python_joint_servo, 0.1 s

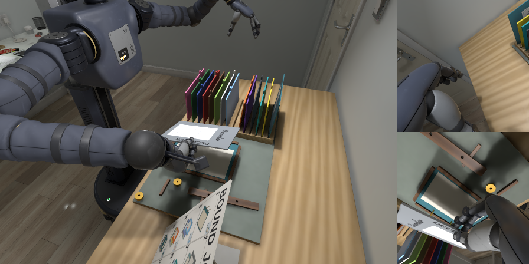R joints 90 79 -98 96 132 -72 100, 474 -305 150, 5 98 -17, -1 -17 -98, 0, tips 16 40 125, 28 52 125, 8 54 125, -10 40 60, -19 35 60. L joints 60 62 -30 115 65 -98 37, 514 325 249, 0 0 -100, -100 0 0, 96, tips 15 12 123, 21 -106 124, 4 -106 125, -12 -107 122, -28 -104 102. Torso joints 630. Base. Camera 634 -723 578, -23 72 -65, 96 29 -2
right.servo_j([1.573, 1.384, -1.703, 1.674, 2.304, -1.248, 1.737])
right.gripper.move(0.000)
right.move_thumb(0.016, 0.040, 0.125)
right.move_index(0.028, 0.052, 0.125)
right.move_middle(0.008, 0.054, 0.125)
right.move_ring(-0.010, 0.040, 0.060)
right.move_little(-0.019, 0.035, 0.060)
left.servo_j([1.053, 1.074, -0.526, 2.016, 1.132, -1.703, 0.643])
left.gripper.move(0.096)
left.move_thumb(0.015, 0.012, 0.123)
left.move_index(0.021, -0.106, 0.124)
left.move_middle(0.004, -0.106, 0.125)
left.move_ring(-0.012, -0.107, 0.122)
left.move_little(-0.028, -0.104, 0.102)
torso.move(0.630)
base.move(0.000, 0.000, 0.000)

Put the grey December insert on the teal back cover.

right.servo_j([1.541, 1.385, -1.709, 1.662, 2.335, -1.222, 1.689])
right.move_thumb(0.020, 0.077, 0.105)
right.move_index(0.019, 0.036, 0.118)
right.move_middle(0.005, 0.037, 0.115)
right.move_ring(-0.010, 0.041, 0.059)
right.move_little(-0.017, 0.035, 0.060)
left.servo_j([1.052, 1.076, -0.525, 2.017, 1.132, -1.703, 0.644])
